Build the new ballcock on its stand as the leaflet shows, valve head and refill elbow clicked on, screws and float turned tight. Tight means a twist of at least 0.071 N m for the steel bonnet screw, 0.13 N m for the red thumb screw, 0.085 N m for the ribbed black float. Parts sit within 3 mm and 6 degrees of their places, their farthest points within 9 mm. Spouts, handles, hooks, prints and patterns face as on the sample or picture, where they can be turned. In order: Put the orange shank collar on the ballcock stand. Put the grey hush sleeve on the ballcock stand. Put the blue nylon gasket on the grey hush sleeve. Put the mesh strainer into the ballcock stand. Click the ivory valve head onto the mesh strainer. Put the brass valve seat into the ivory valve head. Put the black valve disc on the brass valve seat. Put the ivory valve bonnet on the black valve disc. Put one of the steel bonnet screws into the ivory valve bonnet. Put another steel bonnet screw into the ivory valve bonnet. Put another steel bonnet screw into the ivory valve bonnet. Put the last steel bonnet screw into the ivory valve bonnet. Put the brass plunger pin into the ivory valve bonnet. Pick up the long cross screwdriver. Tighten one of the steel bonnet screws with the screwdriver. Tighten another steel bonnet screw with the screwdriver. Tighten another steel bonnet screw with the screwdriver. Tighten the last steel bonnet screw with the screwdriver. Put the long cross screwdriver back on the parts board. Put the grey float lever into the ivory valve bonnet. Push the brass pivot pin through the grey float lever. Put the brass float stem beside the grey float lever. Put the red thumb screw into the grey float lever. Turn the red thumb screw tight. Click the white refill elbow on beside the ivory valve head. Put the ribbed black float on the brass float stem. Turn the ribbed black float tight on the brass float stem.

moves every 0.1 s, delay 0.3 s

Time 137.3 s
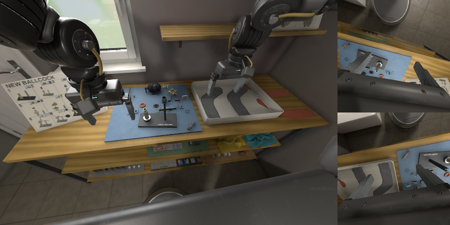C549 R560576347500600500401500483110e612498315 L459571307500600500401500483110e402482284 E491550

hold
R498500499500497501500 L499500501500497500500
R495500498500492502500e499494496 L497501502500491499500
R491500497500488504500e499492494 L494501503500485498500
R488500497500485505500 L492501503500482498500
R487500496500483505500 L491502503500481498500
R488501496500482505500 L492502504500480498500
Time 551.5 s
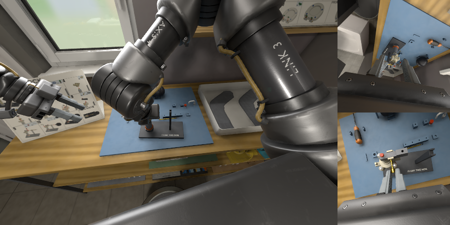C549 R480597331497588548600500506010e520496322 L425576318554583516472499596046e353532255 E484550

R500500505500500500500
R500500507
R500500500
hold
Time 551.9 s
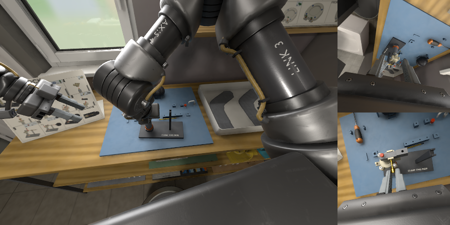C549 R479597331496588547600501507010e521496323 L425576318554583516472499596046e353532256 E484550

hold
hold
hold
hold
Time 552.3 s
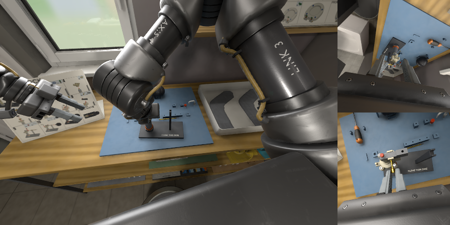C549 R480597331496588547600501507010e521497323 L425576318554583516472499596046e353532255 E484550

hold
R500499499
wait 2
R499500499501499500500
R499500501
R499500503
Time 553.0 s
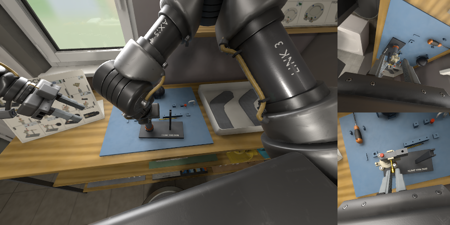C549 R480597331496588547600501507010e521496323 L425576318554583516472499596046e353532255 E484550

R499500505
R500500501500500500500
R500500500
hold
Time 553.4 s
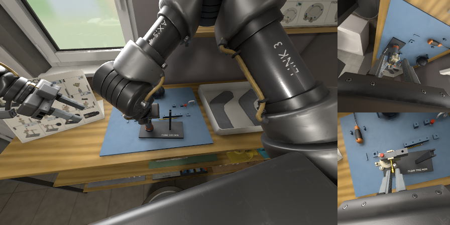C549 R479597331496588547600500507010e521497323 L425576318554583516472499596046e353532256 E484550

hold
hold
hold
hold
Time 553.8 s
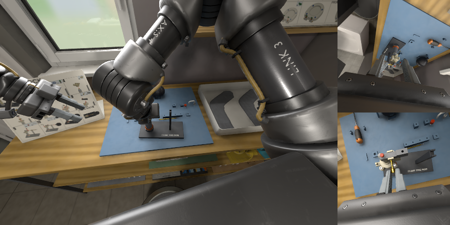C549 R479597331496588547600500507010e521497323 L425576318554583516472499596046e353532256 E484550

hold
R500500499
R499500499
hold
R499500500
R499500502
R499500504
R500500500
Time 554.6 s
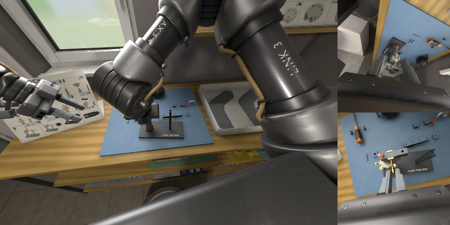C549 R479597331497588547600500507010e520497322 L425576318554583516472499596046e353532256 E484550

hold
hold
R499500500
hold
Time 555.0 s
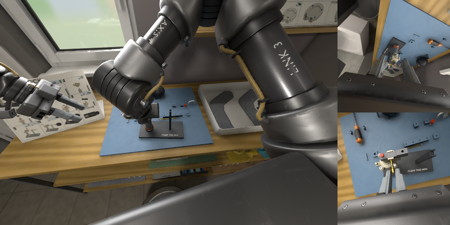C549 R479597331496588547600500507010e521497323 L425576318554583516472499596046e353532256 E484550

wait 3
R500501501
hold
R500501502
R499501503
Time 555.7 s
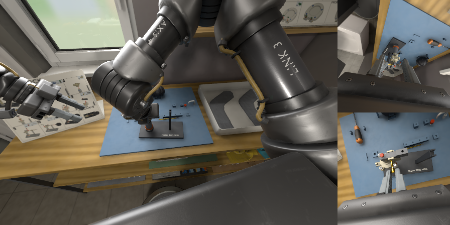C549 R479597331496588547600500507010e520497323 L425576318554583516472499596046e353532256 E484550

hold
R499501503
R499501503501500501500
hold
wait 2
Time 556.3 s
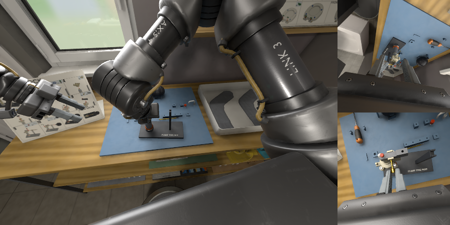C549 R479597332497588547600500507010e521497323 L425576318554583516472499596046e353532256 E484550

R499500501 L502502502504504500540
R499500498 L505505502509508500540
R499499496 L507507503512510500540
R499499494501500501500 L508506502514511500535
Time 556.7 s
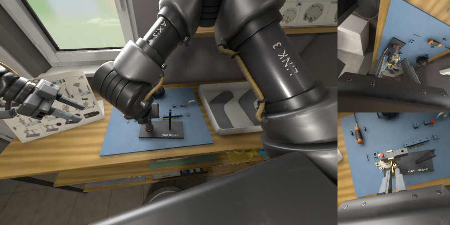C549 R479597332496588548600501507010e520497323 L425576318554583517472499596046e353532256 E484550

R499499495500500505500 L509506502516513500500
R500499496500501510500 L509507502516513500500
R500498497499501512500 L509507502516512501500
R500499498500501511500 L510507503516512501500
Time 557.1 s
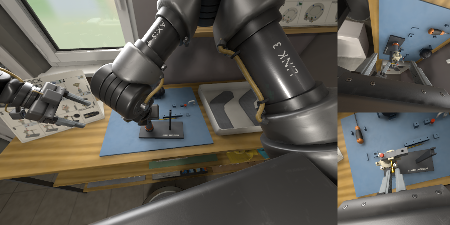C549 R479597330495587548600502507010e520497322 L428579319557579523487481597089e352535254 E484550

R500499498500501507500 L509507502516512501500
L508507501516511501500
L508507502516511502500
L509507502516511503500
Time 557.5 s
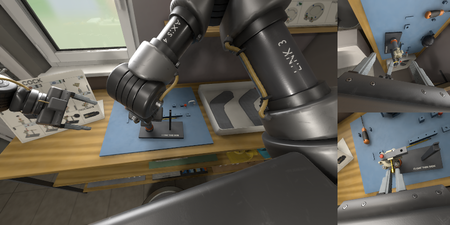C549 R479597329482586548598517505010e524497325 L432582320560574530505459591089e350539252 E484550

L510507502517511503500
L509506502517510502500
L508507502517510503500e498508495
L508507502517510503500
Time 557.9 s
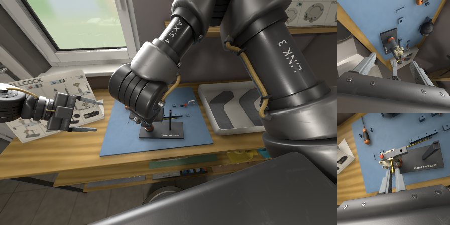C549 R479597329482586547598518505010e525497326 L435585321563569536520440578089e350544250 E484550

L509507502517510504500
L509506502517509504500
L509506502517509504500
L509507501518509504500
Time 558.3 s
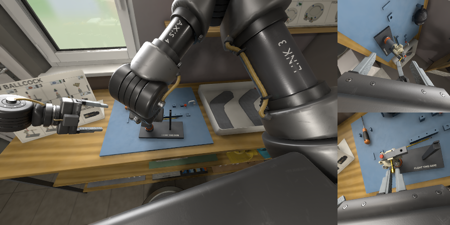C549 R479597329482586547598518505010e525497326 L439588322566562543533425557089e349548249 E484550

L509507502518508504500
L509506502518508505500
L509506502518508505500
L509507502518508505500
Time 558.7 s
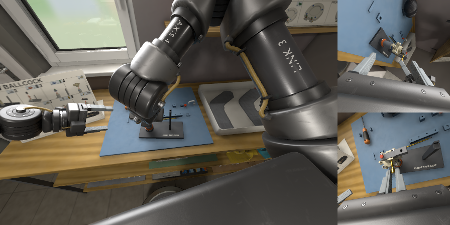C549 R479597329482586547598518505010e525497326 L443591323568554549544416532089e349553248 E484550

L508507501518507506500
L508506501518507506500
L509506502518506506500
L509507502518506506500
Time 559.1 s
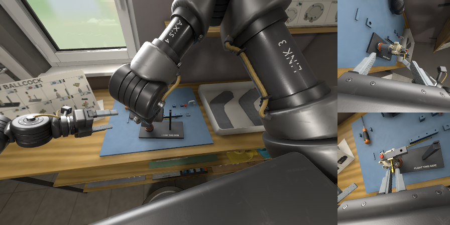C549 R479597329482586547598518505010e525497326 L446593324570547554553415504089e349559247 E484550

L509507502518506506500e502512500
L508506502518505506500e502513499
L508506502518505507500
L508506501518505507500
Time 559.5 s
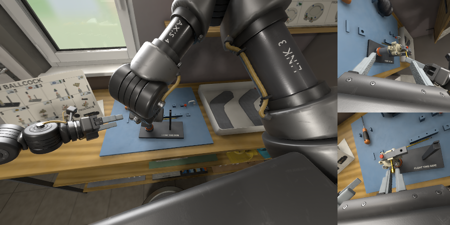C549 R479597329482586547598518505010e525497326 L450596325572539558559423478089e350566247 E484550

L509506501519504507500
L509506501519504507500
L509507502518503507500
L508507502519503507500
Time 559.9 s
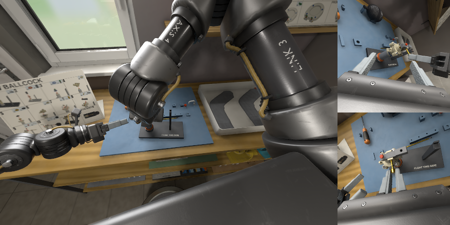C549 R479597329482586547598518505010e525497326 L453599326573530562564437455089e351572246 E484550

L509506501519503507500
L508506501519503508500
L508506502518502508500
L510506503517501507500
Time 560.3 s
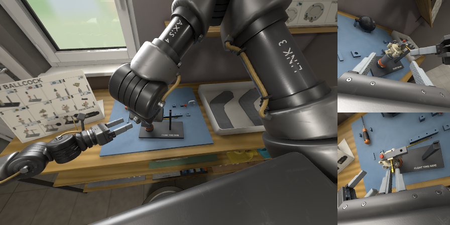C549 R479597329482586547598518505010e525497326 L457602327573521565567458438089e353580246 E484550

L516506509513501505500
L519505514508500503500e514514520
L514502511503500502500e510507517
L506501504e504502507
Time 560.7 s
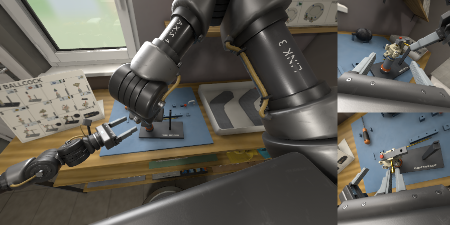C549 R479597329482586548598518505010e525497326 L462605329573512567568484429089e358591247 E484550

L500500500500500500500
hold
hold
hold
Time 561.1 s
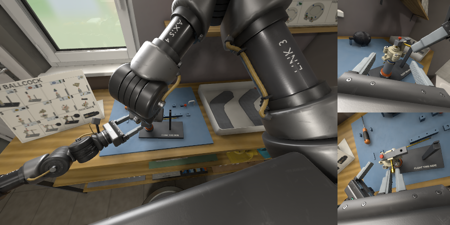C549 R479597329482586547598518505010e525497325 L465605332573511568569487428089e361592251 E484550

L508500507503500500500
L517501513506500499500
L522502517507500498500
L521502517507500498500
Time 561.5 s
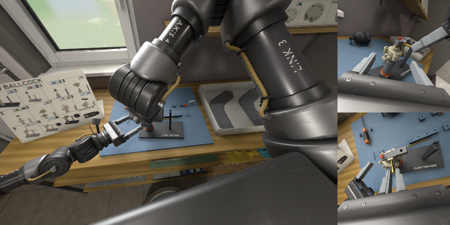C549 R479597329482586548598518505010e525497326 L465605332573510568569487428089e361593251 E484550

L518500515507500499500
L514500511506500499500
L508500506
L503500502
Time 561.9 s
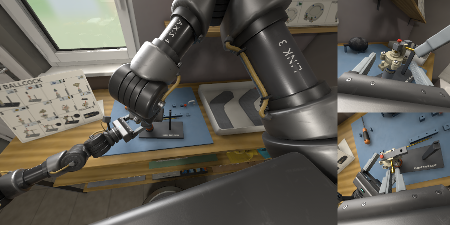C549 R479597329482586547598518505010e525497325 L473606339573502568568493427089e368600257 E484550

hold
hold
L500500500500500500460
L500500500500500500460
L500500500500500500460
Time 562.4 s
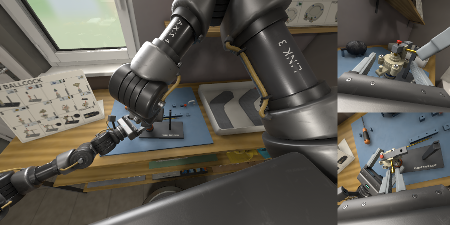C549 R479597329482586547598518505010e525497326 L476606342573499568568495427089e372603260 E484550

L500499499500500500460
L500499499500500500490
L500499499500500500490
L500499499500500500490
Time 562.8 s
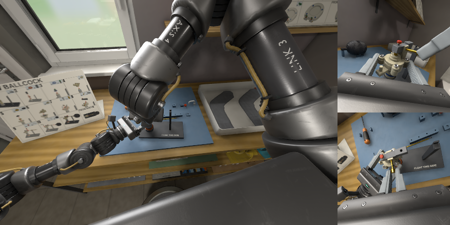C549 R479597329482586547598518505010e525497326 L476606342573499568568495427072e372603260 E484550

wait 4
R500500500502501502500 L500500500500501502500
R500501500504502503500 L501500500500501503500
R500502501505503503500 L501501500500502503500
R499502501505503503500 L500501500499502503500
R499503501505502504500 L500502500499503503500
R499503501505502504500 L500502500499503504500
